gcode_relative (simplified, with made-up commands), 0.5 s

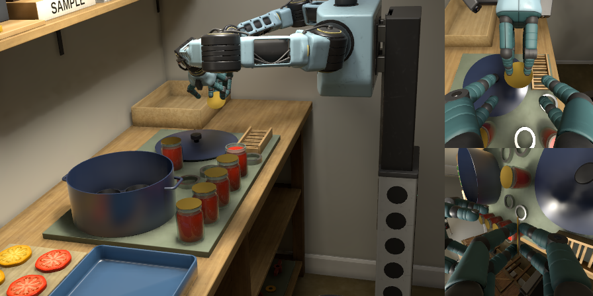R 467 -58 216, 0 71 -71, 0 -71 -71, 0, tips 19 -8 131, 19 7 131, -19 8 130, -19 -8 131. L 466 1 250, 0 -70 -71, -100 0 0, 65, tips 18 40 131, 19 -41 132, -19 -40 131, -19 40 131. Base. Camera -148 1719 777, 30 -88 -37, -95 -30 -6

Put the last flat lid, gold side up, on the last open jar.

T1 G91 G1 X-0.9 Y0.6 Z-0.4
T2 G91 G1 X-0.4 Y-4.0 Z-4.2 A-0.3 B-0.1 C0.0 S65.3
